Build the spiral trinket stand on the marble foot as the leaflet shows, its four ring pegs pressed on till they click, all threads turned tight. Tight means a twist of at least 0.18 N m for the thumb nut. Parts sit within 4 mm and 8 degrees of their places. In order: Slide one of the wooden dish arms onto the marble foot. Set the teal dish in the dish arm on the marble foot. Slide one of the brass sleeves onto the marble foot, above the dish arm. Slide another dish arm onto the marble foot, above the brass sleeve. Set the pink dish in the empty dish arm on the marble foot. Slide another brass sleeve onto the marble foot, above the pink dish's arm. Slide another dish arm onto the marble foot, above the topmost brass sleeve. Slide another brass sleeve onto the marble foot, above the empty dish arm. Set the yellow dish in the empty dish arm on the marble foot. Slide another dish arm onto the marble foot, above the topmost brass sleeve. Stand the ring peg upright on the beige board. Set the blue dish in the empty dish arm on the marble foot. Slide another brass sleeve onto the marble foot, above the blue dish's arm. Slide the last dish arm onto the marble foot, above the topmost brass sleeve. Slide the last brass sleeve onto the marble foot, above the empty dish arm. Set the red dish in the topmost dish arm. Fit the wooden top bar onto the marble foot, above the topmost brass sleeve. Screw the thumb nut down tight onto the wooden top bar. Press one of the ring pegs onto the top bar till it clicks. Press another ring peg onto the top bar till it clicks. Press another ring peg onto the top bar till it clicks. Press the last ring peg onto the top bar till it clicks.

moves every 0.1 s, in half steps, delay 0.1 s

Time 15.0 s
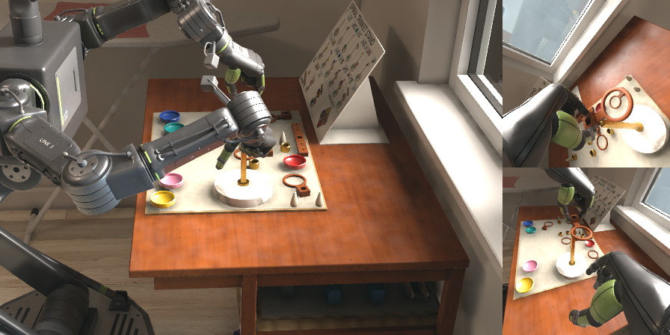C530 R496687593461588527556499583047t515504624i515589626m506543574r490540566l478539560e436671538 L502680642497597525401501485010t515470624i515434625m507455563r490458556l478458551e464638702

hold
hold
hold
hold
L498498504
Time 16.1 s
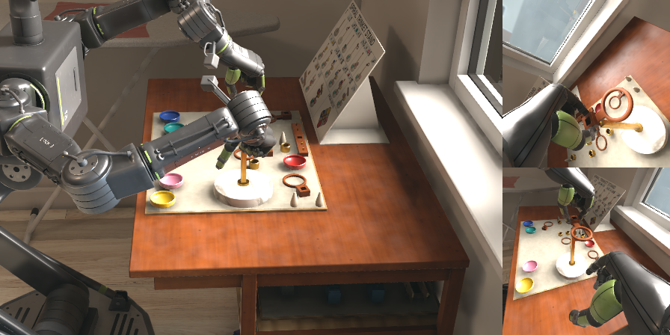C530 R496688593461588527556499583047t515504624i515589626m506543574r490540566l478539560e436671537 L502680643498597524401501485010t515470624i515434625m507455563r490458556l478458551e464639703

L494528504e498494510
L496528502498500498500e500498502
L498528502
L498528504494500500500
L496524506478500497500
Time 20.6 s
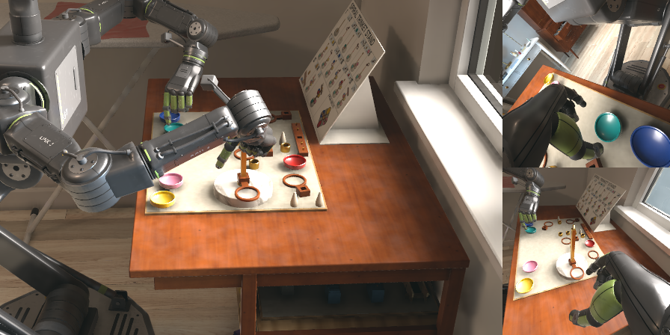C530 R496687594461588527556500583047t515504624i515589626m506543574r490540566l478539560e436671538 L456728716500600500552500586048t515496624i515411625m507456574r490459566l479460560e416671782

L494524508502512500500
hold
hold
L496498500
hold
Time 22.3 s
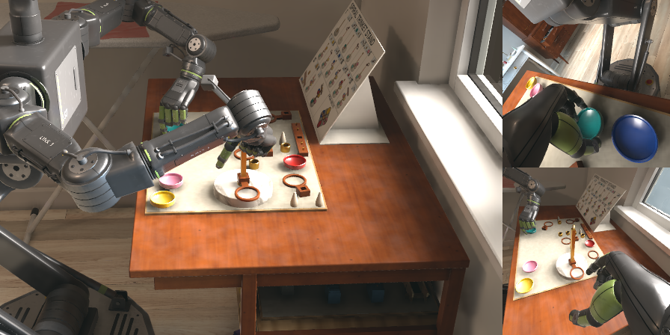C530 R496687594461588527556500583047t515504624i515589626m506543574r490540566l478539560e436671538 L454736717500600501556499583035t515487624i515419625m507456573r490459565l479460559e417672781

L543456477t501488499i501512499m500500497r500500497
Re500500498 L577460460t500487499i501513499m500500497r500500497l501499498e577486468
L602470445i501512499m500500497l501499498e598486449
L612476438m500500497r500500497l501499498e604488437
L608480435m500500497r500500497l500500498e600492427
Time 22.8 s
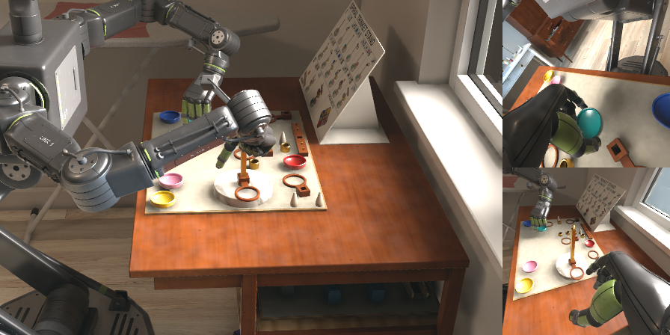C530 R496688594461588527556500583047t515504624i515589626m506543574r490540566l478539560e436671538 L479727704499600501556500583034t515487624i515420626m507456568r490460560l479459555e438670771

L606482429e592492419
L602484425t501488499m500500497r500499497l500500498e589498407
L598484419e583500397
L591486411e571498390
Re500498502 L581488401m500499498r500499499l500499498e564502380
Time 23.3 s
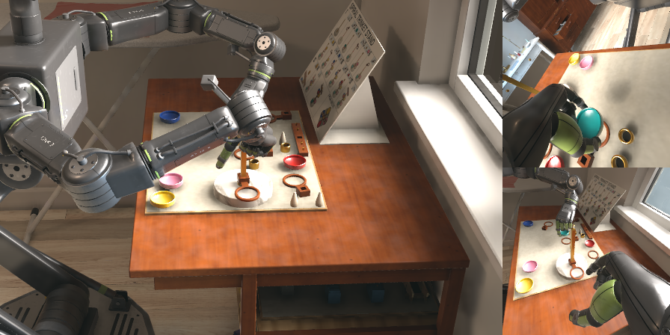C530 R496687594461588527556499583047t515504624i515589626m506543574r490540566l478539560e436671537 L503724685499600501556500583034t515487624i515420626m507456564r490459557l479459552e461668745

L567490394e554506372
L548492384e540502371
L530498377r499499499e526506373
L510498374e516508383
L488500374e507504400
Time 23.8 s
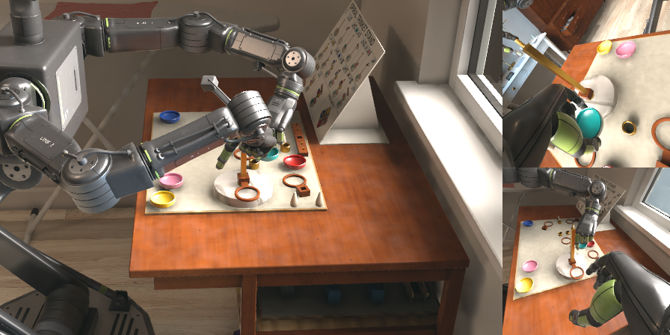C530 R496687593461588527556499583047t515504624i515589626m506543574r490540566l478539560e436670537 L515722653499600501556499583034t515487624i515420626m507455563r490458556l478458551e471670711

L464504383e498504430
L449504398e499504458
L448506428498500498500e500502484
L459506457e500502498
L478504485e500502502
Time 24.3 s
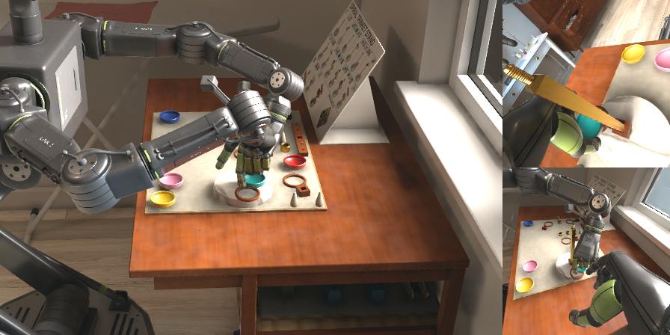C530 R496687593461588527556499583047t515504624i515589626m506543574r490540566l478539560e436670537 L505724629500600501556499583034t515487624i515420626m507455563r490457556l478458551e471670701

L492500498
hold
hold
R477514519 L494508502500500498500
R455532539 L492516502500500496500
R436548558 L492522504500500496500
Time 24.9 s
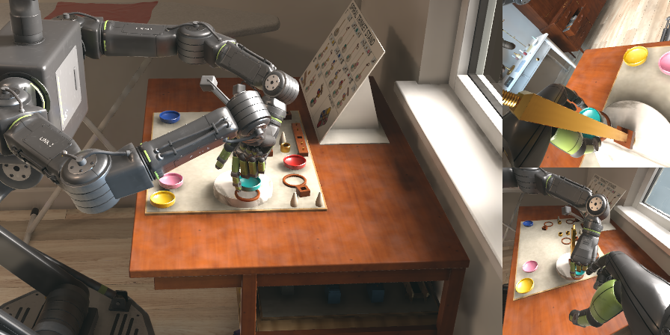C530 R493690596461588527556500583047t515504624i515589626m506543574r490540566l478539560e433672535 L504726629501600501556499583034t515487624i515420626m507455563r490457556l478458551e471671702

R424556570 L498522504
R420562577e465522477 L498518502
R422564576 L498510500
R424564580 L498504502
R427564584 Lt501491499i501509499
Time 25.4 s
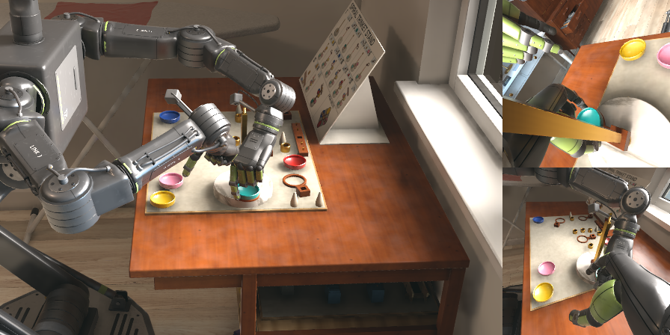C530 R472708617461588527556500583047t515504624i515589626m506543574r490540566l478539560e426679530 L503731629502600501556498583034t515487624i515420626m507455563r490457556l478458551e471673702

R435564588 Lt500497500i500503500
R443564592 L498498502t500501500i500499500
R463560597e547526541 L498488502t500503500i500497500
R483554599e558526552 L502474502500498500500t500505500i500495500
R498548574e545526547 L514460502502492502500t500508500i500492500m500501505r500500503l500501504
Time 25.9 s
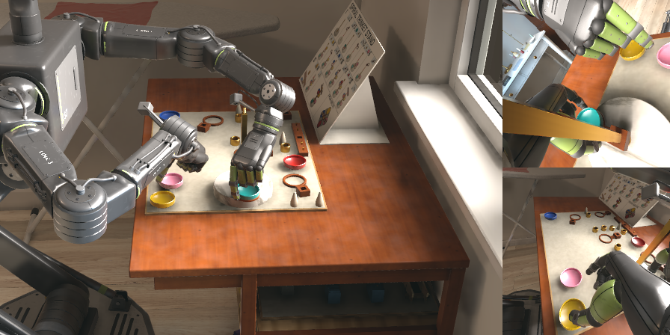C530 R460724639460588526556500583047t515504624i515589626m506543574r490540566l478539560e435686539 L503729629502600501556498583038t515489624i515417626m507455563r490457556l478458551e471672702

R505540542 L528452505502482504500t500506500i500495500m500501506r500501504l500501503
R506524516 L537460525504458510500m500500506r500502507l501502506e500478514
L540472549506438516500t500493500i500505500m500500508r500502508l501502506e501480546
L538482567505428520500t500487500i500511500e498480570
L534488575501426520500i500511500
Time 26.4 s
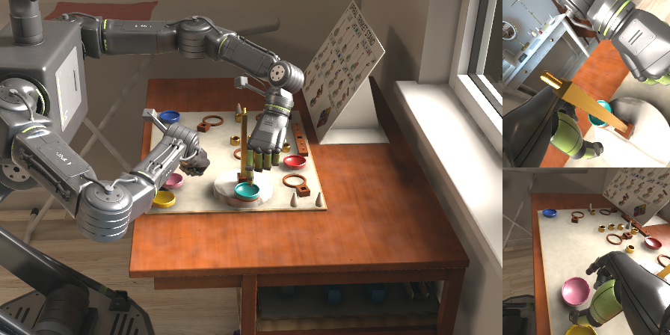C530 R461731647460588527556500583047t515504624i515589626m506543574r490540566l478539560e439690543 L512720636492600504524498597042t515492624i515414626m507456572r490460564l479461558e471666710

L526494577499424520500t500490500i500511500
L518498579497424520500t500497500i500503500m500500499r500500499
L506506580495424518500i500504500m499500500r501500500e471486605
L496512580491424518500t500502500e461480605
L486518578487424516500t500497499i500507499m500500499r500500499e453478602
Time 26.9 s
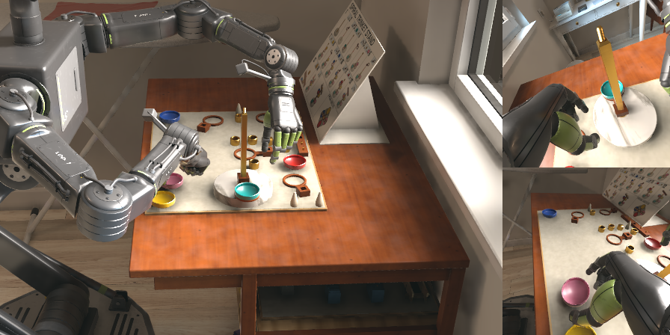C530 R461731647461588527556500583047t515504624i515589626m506543574r490540566l478539560e439689543 L517720656476596489455499589026t515482624i515425626m506456574r490460566l479461559e464662737

L478524579487426516500t500498500i500501500m500500501r499500500e447472592
L472526573484426514500t500496499i500504499m501500500
L470530565484430510500t500500501i500498500m500500501
L473534547486446506500
L481536529490466504500e488472504
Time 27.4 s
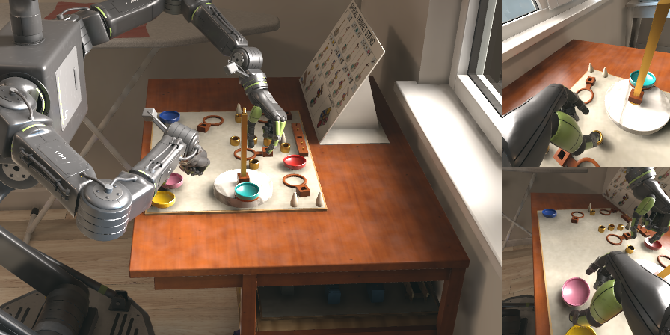C530 R461731647461588527556500583047t515504624i515589626m506543574r490540566l478539560e439690543 L510729675483590459408501540023t515480625i515428625m506456574r490460566l479461559e451651755

L490526514496482504500e498490498
Le502496496
hold
hold
hold
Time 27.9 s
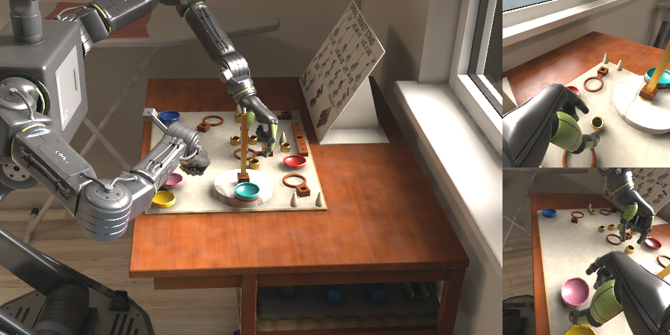C530 R461731647461588527556500583047t515504624i515589626m506543574r490540566l478539560e439689543 L509732677484588456405499532023t515480625i515427625m506456574r490460566l479461559e451650754

hold
L498498498
L498498496
hold
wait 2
L494506490e506504494
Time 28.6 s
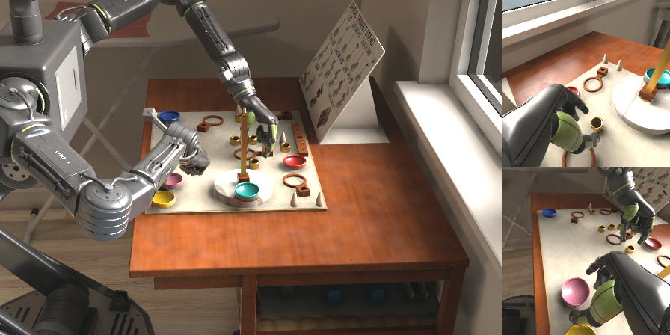C530 R461731647461588527556500583047t515504624i515589626m506543574r490540566l478539560e439690543 L509732677484588456405499532023t515480625i515427625m506456574r490460566l479461559e451649754

L491514482e512506488
L493520482e514512488
L496520488500500498500t500493499i500504500e512518492
L496514492e506520500
L496506498i500504500e500516506
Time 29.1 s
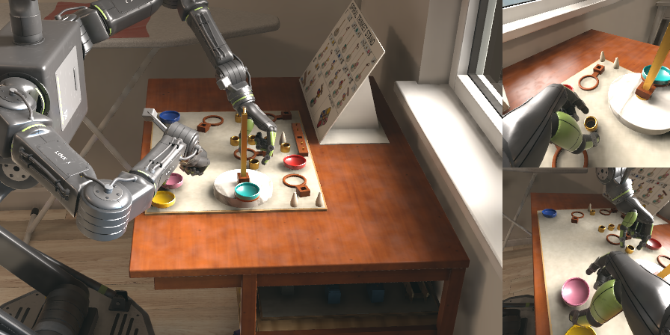C530 R461731647461588527556500583047t515504624i515589626m506543574r490540566l478539560e439690543 L508737673485589456405500533020t515477625i515429625m506456574r490460566l479461559e454653752

L498500500t500496500i500504500e500510504
Lt500497500i500504500e500506502
Lt500497500i500504500
Lt500499500i500504500
Lt500498500i500502500
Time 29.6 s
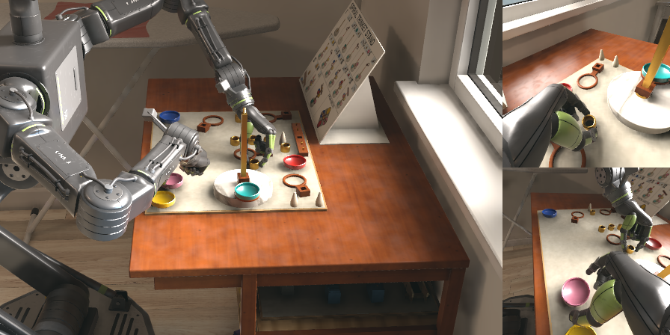C530 R461731647461588527556500583047t515504624i515589626m506543574r490540566l478539560e439690543 L508737673485589456405500532012t515472624i515434626m506456574r490460566l479461559e453654753

L498494500t500494498i500506498m500500498r500500498l500499499
L498468496t501492498i501507498m500500497r500500497l501500497e492494508
L496438490t501491498i501508498m500500497e483496521
L491410472t501491498i501508498m500500497r500500497l501499497e483504523
L487394456m500500497r500500497l501499497e490492508
L484384448i501509498m500500497e500470488
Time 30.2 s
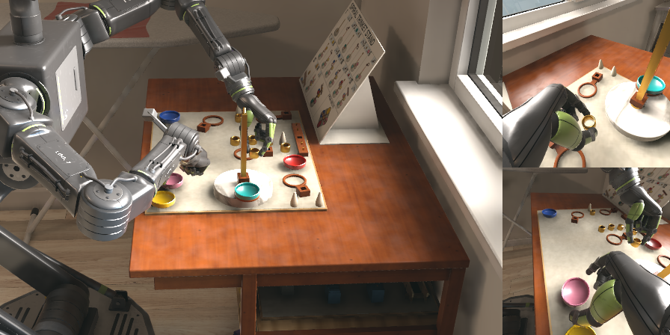C530 R461731647461588527556500583047t515504624i515589626m506543574r490540566l478539560e439690543 L508723669485589456405500532011t515471624i515435625m506456571r490460562l479460556e450653757

L486380444t501490498i501510498m500500497r500499497l500500498e501452478
L486380444t501489497i502511497m500500497r500499497l500500498e503446470
L484382444m500500497l500500498e503444464
L484386444m500500497r500499497l500499498e503446462
L484396444i501511497m500500497e503452460
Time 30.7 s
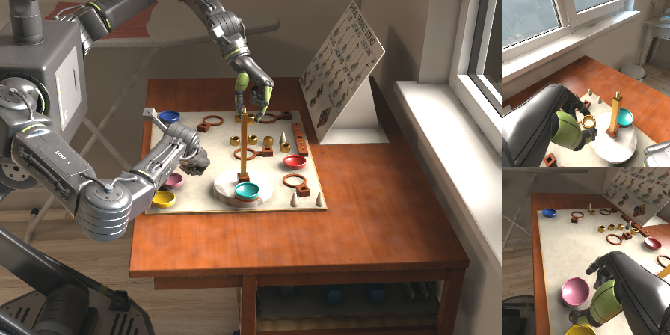C530 R461731647461588527556500583047t515504624i515589626m506543574r490540566l478539560e439689543 L504692655485589456405500532010t515471624i516435625m506456566r490459558l479460553e450639749

L486432444e507464458
L486470448t501491498i501509498m500499498r500499499l500499499e511476460
L491490468t500494499i500505499m500499499r500498499
Lt500496499i500504499m500500501r500499501l501500501
Li500505499m500500503r500500502l501501502
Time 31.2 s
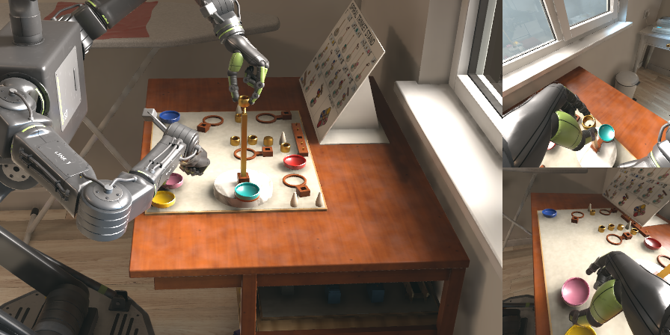C530 R461731647461588527556500583047t515504624i515589626m506543574r490540566l478539560e439690543 L502680643485589456405500532011t515471624i515434625m507455563r490457556l478458551e452633741

Lt501495499
Lm500500502r500501502
L498498500l500500501
L498504500t500494499i501507498
L500516500
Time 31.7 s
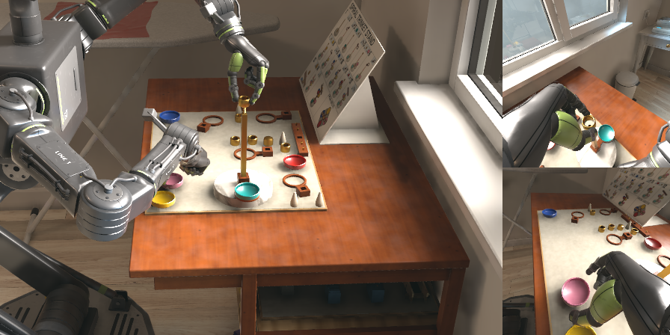C530 R461731647461588527556500583047t515504624i515589626m506543574r490540566l478539560e439690543 L502680643485589456405500532011t515471624i515434626m507456566r490458559l479459553e452633741

L500528500t500493498r500499499
L498532500l500500499
L498534500t501492498m500500499
L498538500498500500500i501508498
L498552500r500500499e510514498
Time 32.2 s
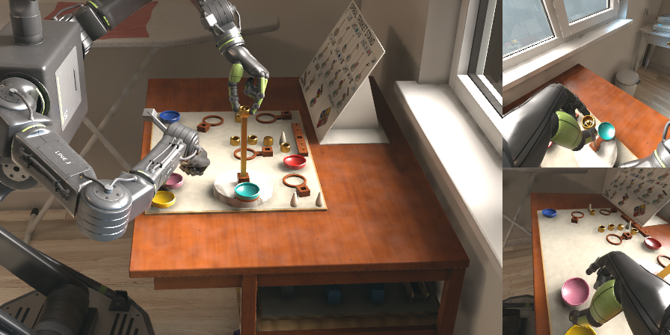C530 R461731647461588527556500583047t515504624i515589626m506543574r490540566l478539560e439690543 L502689643485588456405500532011t515471624i515434625m507456565r490458558l478459553e454637742

L498572500e514520494
L498586500e520530491
L498592502e522540491
L498590502
L498590500
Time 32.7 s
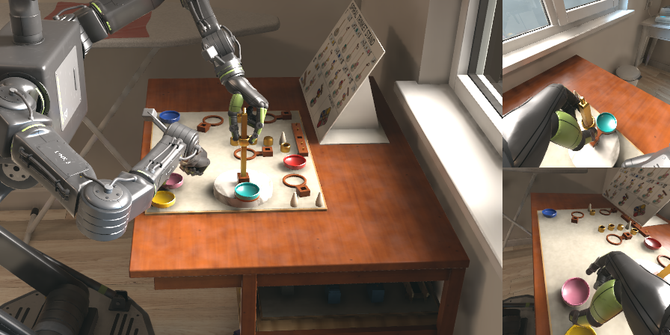C530 R461731647461588527556500583047t515504624i515589626m506543574r490540566l478539560e439690543 L502710643485588455405500533011t515471624i515435625m507456565r490458558l478459552e459645740

L498576500500500500500
L498556500
L498532500
L498514500
Lt500496499i500504499
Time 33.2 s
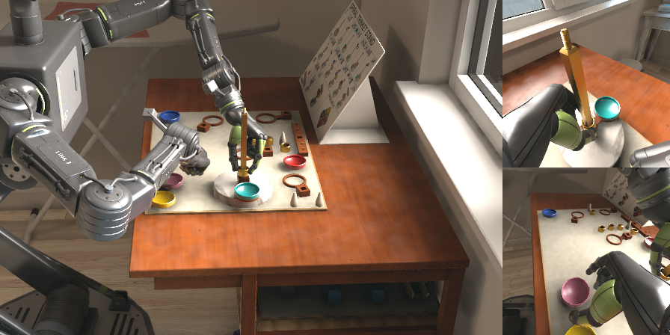C530 R461731647461588527556500583047t515504624i515589626m506543574r490540566l478539560e439690543 L502726643485588455405500533011t515471624i515435625m507456565r490458558l478459552e462655739

Lt499500500i500499500
L500488514t500502500i500498500
L505468534t500504500i500496500e481464521
L498462562t500507500i500494500m500500502r500500502l500500502e465458543
L483476587500502500500i500495500m500501505r500500503l500501504e452476568
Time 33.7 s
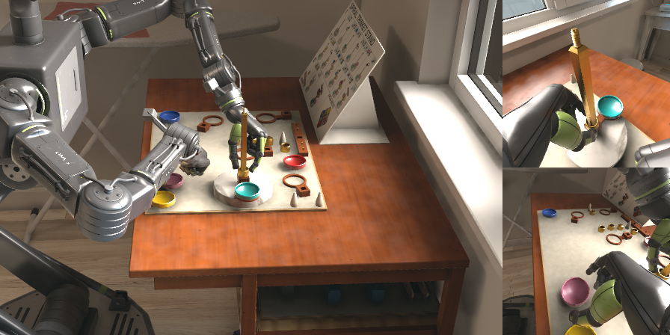C530 R461731647460588527556500583047t515504624i515589626m506543574r490540566l478539560e439690543 L502721650485588456405500533017t515475624i515430625m507456565r490458558l478459553e458650744

L467496605500504500500m500500506r500500504e439512592
L459508613500506500500m500500506r499500503l500500503e427542602
L456512615500506500500m500500505l501500502e413550603
L456514615500506500500r500500502e403554593
L456512615t500501500r500500502l500500502
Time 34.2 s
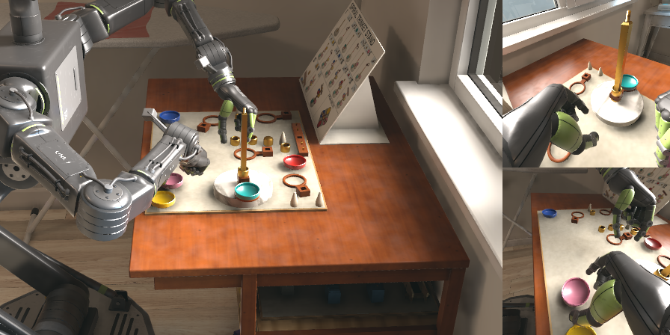C530 R461731647461588527556500583047t515504624i515589626m506543574r490540566l478539560e439689543 L493722677484588456407501536022t515479624i515427625m507457573r490458562l478460557e436659771

L456514615502506500500l500500502
L458512615502506500500r500501501
L458512615502506500500r500501501
L458512613502506500500l501501501
L459514609r500501501
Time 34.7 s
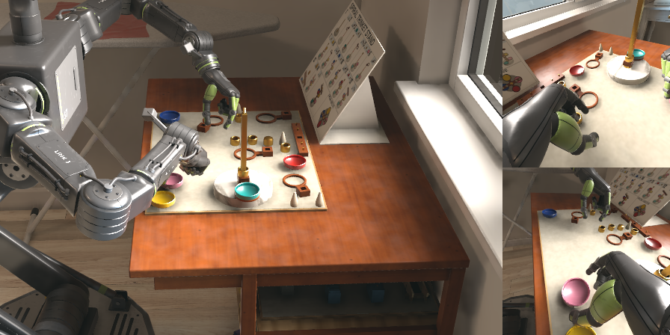C530 R461731647461588527556500583047t515504624i515589626m506543574r490540566l478539560e439690543 L482726708482588457408500539023t515479624i515427625m507457574r490459564l478460559e407670784

L467516591500504500500
L476526561r500501501
L487524530502504500500
L496512510
hold
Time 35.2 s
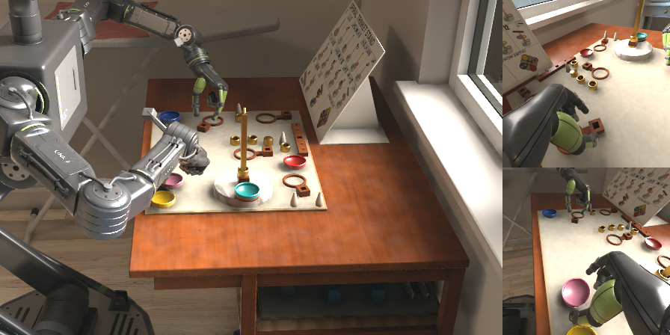C530 R461731647461588527556500583047t515504624i515589626m506543574r490540566l478539560e438690543 L475732726481589458409500542023t514479624i515427625m507457574r490460566l479461560e396673785

hold
L498498498
L496502492
L494510484
L491518480
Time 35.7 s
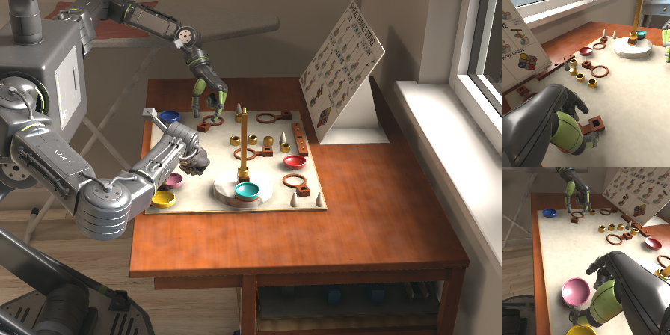C530 R461731647461588527556500583047t515504624i515589626m506543574r490540566l478539560e439690543 L474733725480589458409500542023t514479624i515427625m507457574r490460566l479461560e396673785

L494522484
L496518490t500495500i500505500
L498510494
L498504498
Lt500496500i500505500
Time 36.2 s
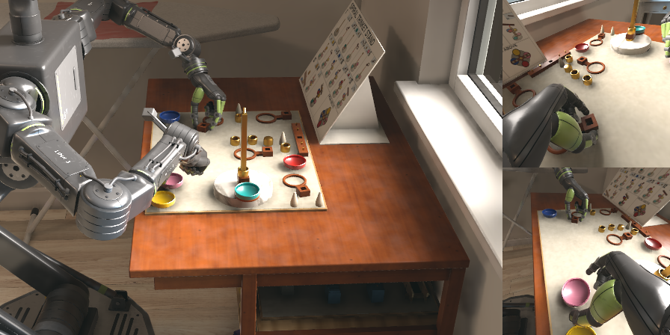C530 R461731647461588527556500583047t515504624i515589626m506543574r490540566l478539560e439690543 L474738723480589458409500542016t515475624i515431625m507457574r490460566l479461560e397673785

Lt500496500i500505500
L500496498i500505500
Lt501500500i500501500
Lt501494498i501506498m500500499r500500499l500500499
L500484494500502500500t501488497i502512497m500500497r500500497l501500497
L504458486500508502500t501484495i502515495
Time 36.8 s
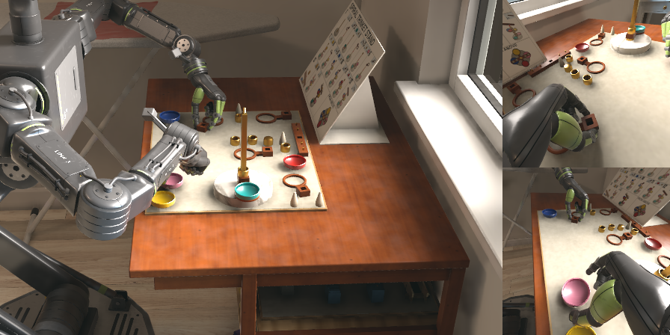C530 R461731647461588527556500583047t515504624i515589626m506543574r490540566l478539560e439690543 L474737723480589458409500542012t515473624i515435625m507457574r490460565l479461560e397673785

L513438464500524500500t501485496m500500497r500500497
L524430433500546500500t501485496i502515495m500500497r500500497l501500497
L533430411500558500500m500500497e623456470
L537428401500560500500m500500497r500500497
L537428399500554500500m500500497r500499497l500500498
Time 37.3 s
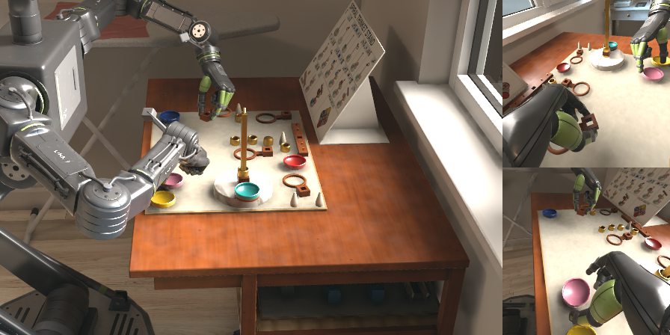C530 R461731647461588527556500583047t515504624i515589626m506543574r490540566l478539560e439690543 L479721708467588467429500571011t515472624i515436625m507456569r490460561l479461555e421665780

L535430397500548500500
L533430397500540500500m500500497r500499497l500499498
L531428399500532500500e592458419
L531428399500526500500e581458413
L531428399500524500500m500499498r500499499l500499499e575472408
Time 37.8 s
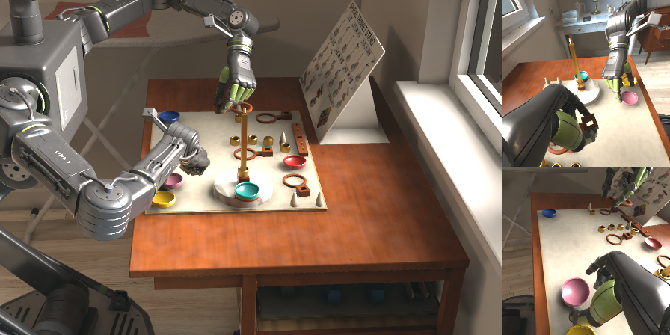C530 R461731647460588527556500583047t515504624i515589626m506543574r490540566l478539560e439690543 L489702682456588483462499592011t515472624i515436625m507456565r490459557l479460553e448654759

L533430399500522500500e571492404
L533430401500522500500e565500396
L531432403500520498500r499499499l500499499e559504388
L531438403500518498500
L527452413498512500500
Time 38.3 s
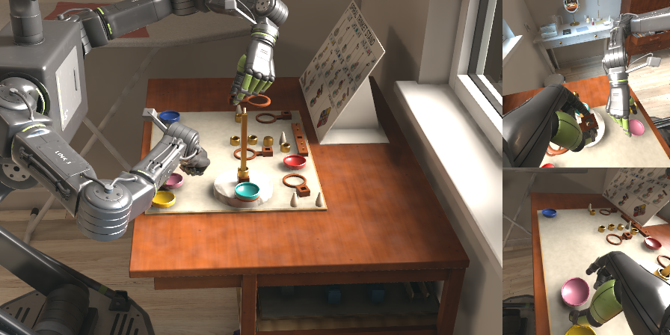C530 R461731647460588527556500583047t515504624i515589626m506543574r490540566l478539560e439690543 L498684655454588492481499598011t515472624i515436625m507455563r490458556l478459551e465652730

L520476431498506500500
L511494458500502500500
L503500484
hold
hold
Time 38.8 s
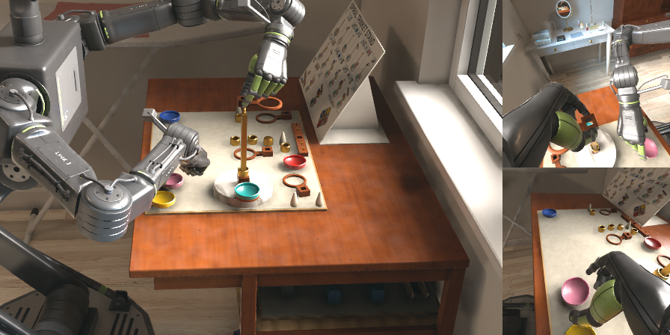C530 R461731647461588527556500583047t515504624i515589626m506543574r490540566l478539560e439690543 L502680642453588494486499599011t515472624i515436625m507455563r490458556l478459551e468652716

hold
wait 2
L500498502
L500498504
hold
hold
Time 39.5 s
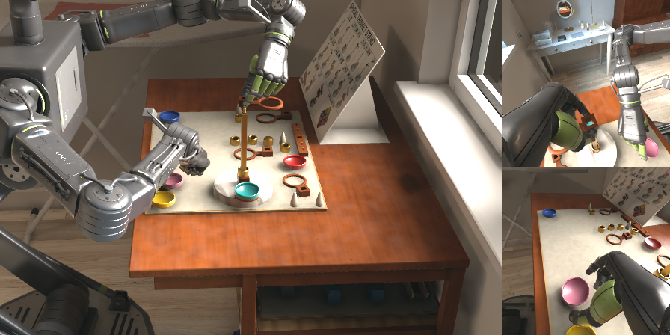C530 R461731647461588527556500583047t515504624i515589626m506543574r490540566l478539560e439690543 L503680643453588494486499599011t515472624i515436625m507455563r490458556l478459551e468652717

hold
R490506508 L496508500502500496500
R484516512 L496520500504500494500
R484522512 L496528500
R490522508t500506500i500497499 L498530500
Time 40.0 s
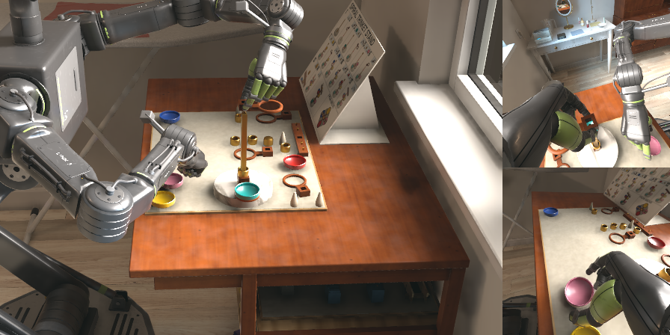C530 R459734648461588527556500583047t515504624i515589626m506543574r490540566l478539560e439691544 L502684643456589496486498599011t515472624i515436625m507455563r490458556l478459551e468653718

R494516506 L498532500
Ri500496500 L498536502
R498500500t500505500i500494500 L496552500
Rt500504500i500494500 L496570500
Rt500504500i500495500 L498582500
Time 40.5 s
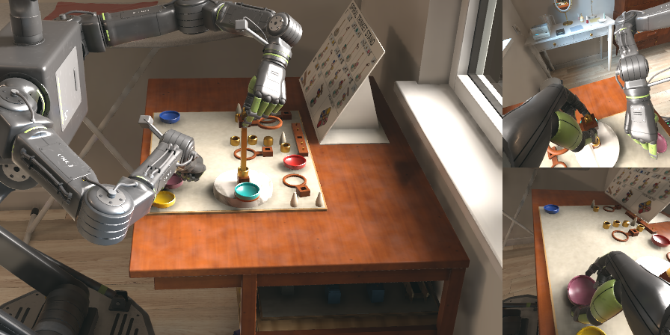C530 R458736649461588527556500583036t515511624i515582625m506543574r490540566l478539560e439693544 L502697643456589496486498599011t515472624i515436625m507455563r490458556l478459551e469660720

Rt500499500i500499500 L498586500e502540506
Rt500505500i500494500m500500499r500500499l501500499 L498586500
Rt500512499i501488499m500500497r500500497l501500497 L498582500
Rt501517498i502484498 L498566500
R500494500m500500497r500500497 L498540500
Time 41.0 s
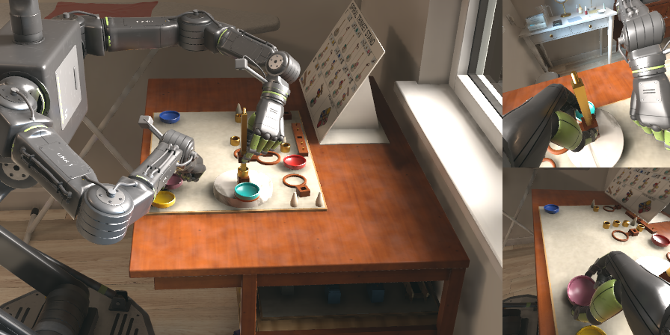C530 R458736649461588527556500583034t515513624i515580625m506543572r490540564l479539558e438692544 L502719643455589496486498599011t515472624i515436625m507455563r490458556l478459551e469671721

R510470488t501517498i501483498m500500497r500500497l501501497 L498518500
R525444469m500500497 L498508502t501488497i502510497
R550438438m500500497r500500497 L498500500t500496499i500504499
R571446416m500500497r500500497l500500498 L500494500t500501500i500499500
R585450409 L508468502t500504500i500497500
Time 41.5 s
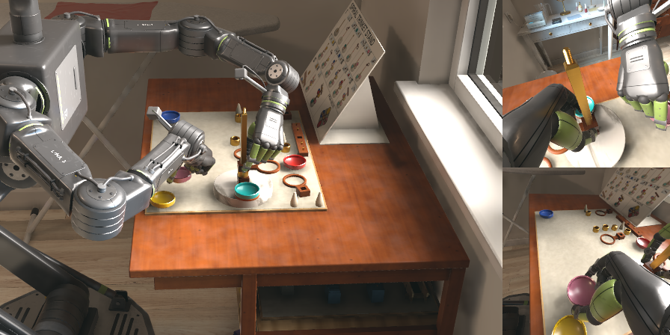C530 R469725637461588527556500583034t515513624i514579625m506544567r490540560l479540554e435686539 L502722643456589496486498599013t515473624i515435625m507455563r490458556l478459551e469673720

R593452415m500500497r500501497l500500498e498490494 L522442509500496500500t500505500i500495500e502468492
R604454431e522482515 L537438533500488500500t500506500i500493500m500501505r500500503l500500503
R611458453m501500497l500501498e545476537 L544456563500480500500t500504500m500502507r500501504l500501503
R618466498 L527484599498472500500m499502508r500502507l501502506
R615480544m500501498r500501499 L502508624498468502500i500498500m499500506r500500504e464504619
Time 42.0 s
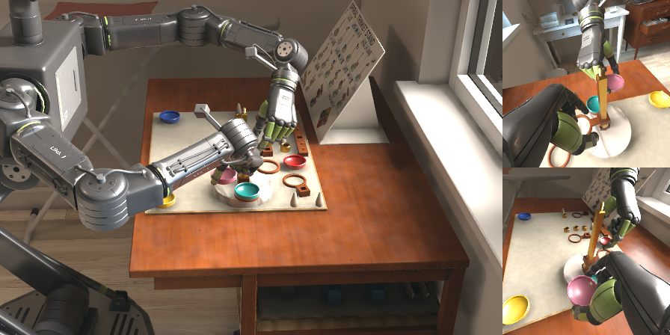C530 R497714622460588528556499583034t515513624i514579625m507544564r490541557l478541552e443682546 L511711654457589490473498596022t515479624i515428625m507457570r490459560l478460555e468667728

R599488585 L488524634498468502500m499499504r500500504l500500503e450510626
R577496600 L484534631498470500500m500500502r500500502l500500502e441510612
R547510587m500501500r499502499l500501500 L488542626498472500500m500499502r500500502
R524516561 L496540622498472500500r500500502l501501502
R511512532 L502544618500472502500r500500502
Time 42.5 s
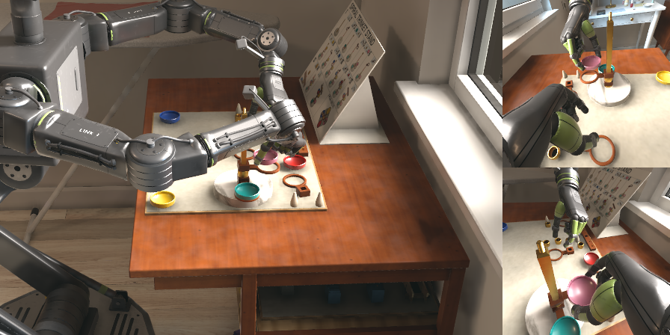C530 R516714644460588527556500583035t515513624i514579625m506545563r490543556l478542551e458680571 L509722692461589475445499583023t515479624i515426625m506456574r490459565l478461559e452671758

L503548610500474502500e455516547
L503546582500480500500r500501501e467516531
L502540550500488500500e482518515
L501524520
L498510504
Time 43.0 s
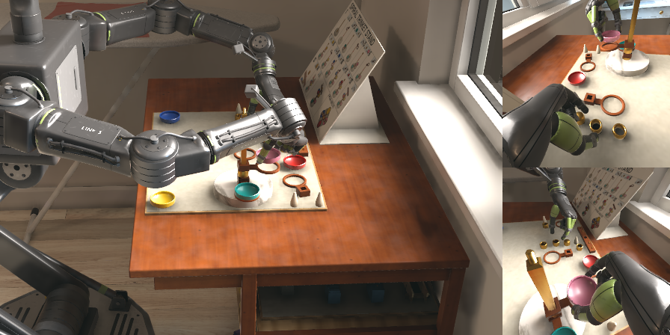C530 R516715645460588527556500583035t515513624i514579625m506545563r490543556l478542551e458680572 L510732708464588470434499575023t515479624i515426625m506456574r490460566l479461560e443676766

hold
L498496498
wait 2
L498496496
L498496494
hold
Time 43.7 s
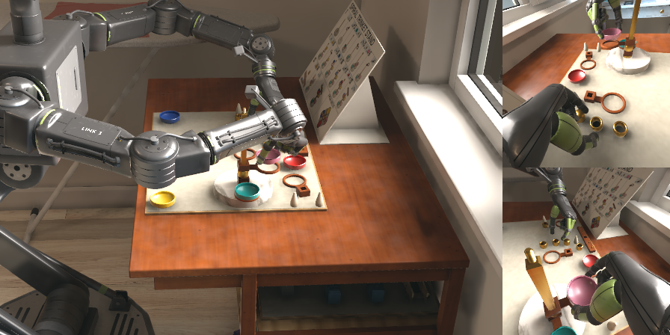C530 R516715645461588527556500583035t515513624i514579625m506545563r490543556l478542551e458680572 L510732708464588470434499575023t515479624i515426625m506456574r490460566l479461560e444676766

hold
hold
R496506502502500500500t500516498i502485498 L492506492
R496514502t500515498i502486498 L486516486
R498520502t500514498 L488522486
R498520500i501487499 L492520492t501496500i500504500
